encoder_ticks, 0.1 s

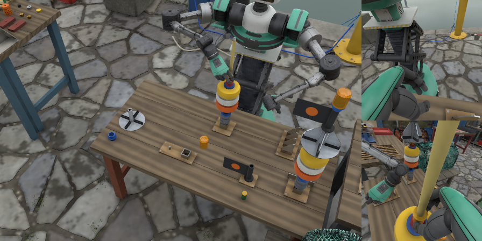R joints 102 50 -80 112 102 -56 30, 463 -6 384, -29 34 -89, 76 65 0, 20, tips 15 29 124, 24 64 125, 6 64 125, -9 41 57, -21 40 52. L joints 97 49 -106 94 116 -104 -96, 370 256 186, -22 41 -89, 87 49 1, 18, tips 15 -30 124, 23 -63 125, 6 -64 125, -10 -40 66, -21 -39 60. Torso joints 191. Base. Camera 1692 352 1523, -58 -30 -76, -44 90 -2
3207,2612,1140,3324,3206,1415,2388,20,15,29,124,24,64,125,6,64,125,-9,41,57,-21,40,52,3154,2602,837,3122,3369,863,955,18,15,-30,124,23,-63,125,6,-64,125,-10,-40,66,-21,-39,60,191,0,0,2048

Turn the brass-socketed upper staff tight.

3263,2644,1091,3445,2971,1415,2797,5,16,45,119,23,56,123,5,55,122,-10,41,57,-21,41,51,3154,2601,837,3122,3369,863,954,18,15,-30,124,23,-63,125,6,-64,125,-10,-40,66,-21,-39,60,191,0,0,2048
